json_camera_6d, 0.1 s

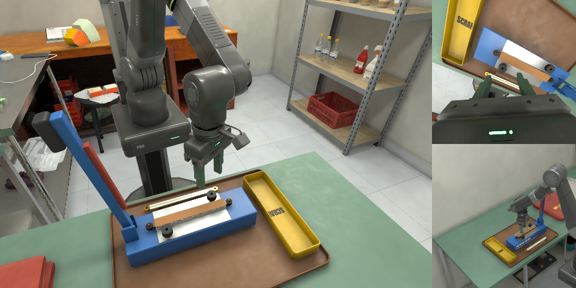R -15 77 601, 1 81 59, -61 47 -64, 56. Base. Camera 573, -1 -80 -59
{"arm": {"position": [-0.015, 0.077, 0.601], "rotation": [0.794, 0.356, -0.493, -0.608, 0.473, -0.638], "gripper": 0.056}, "base": [0.000, 0.000, 0.000]}

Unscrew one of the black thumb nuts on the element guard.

{"arm": {"position": [-0.013, 0.094, 0.617], "rotation": [0.783, 0.365, -0.503, -0.621, 0.472, -0.626], "gripper": 0.056}, "base": [0.000, 0.000, 0.000]}
